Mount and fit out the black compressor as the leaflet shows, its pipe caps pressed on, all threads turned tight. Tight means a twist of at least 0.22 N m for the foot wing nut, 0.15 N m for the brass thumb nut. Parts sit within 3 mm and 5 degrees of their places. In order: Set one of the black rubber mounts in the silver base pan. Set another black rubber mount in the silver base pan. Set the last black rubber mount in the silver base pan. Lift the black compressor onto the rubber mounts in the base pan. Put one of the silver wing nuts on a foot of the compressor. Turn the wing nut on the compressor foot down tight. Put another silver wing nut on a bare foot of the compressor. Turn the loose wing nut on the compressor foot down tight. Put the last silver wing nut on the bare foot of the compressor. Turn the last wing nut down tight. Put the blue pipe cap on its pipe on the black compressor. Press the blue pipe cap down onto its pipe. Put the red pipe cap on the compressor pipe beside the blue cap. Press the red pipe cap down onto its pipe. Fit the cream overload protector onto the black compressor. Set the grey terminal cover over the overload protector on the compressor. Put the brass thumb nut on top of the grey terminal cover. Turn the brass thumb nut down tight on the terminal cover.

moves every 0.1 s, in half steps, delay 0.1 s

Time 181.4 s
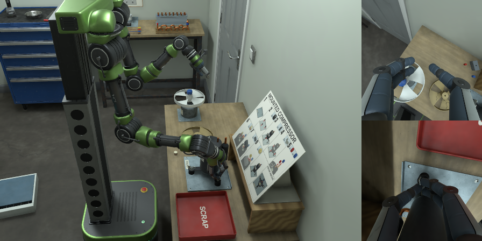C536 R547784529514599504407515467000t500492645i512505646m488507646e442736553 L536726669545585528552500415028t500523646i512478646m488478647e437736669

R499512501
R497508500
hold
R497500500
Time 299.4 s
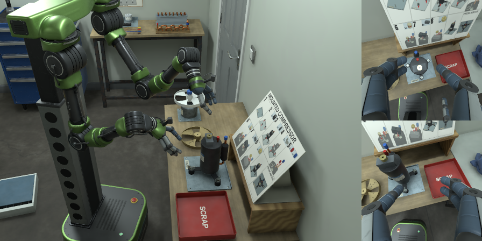C536 R499731520571571494491500400075t500453645i512546647m488546647e392737540 L534701549551585487476500403059t500539646i512462647m488462647e461714611

done
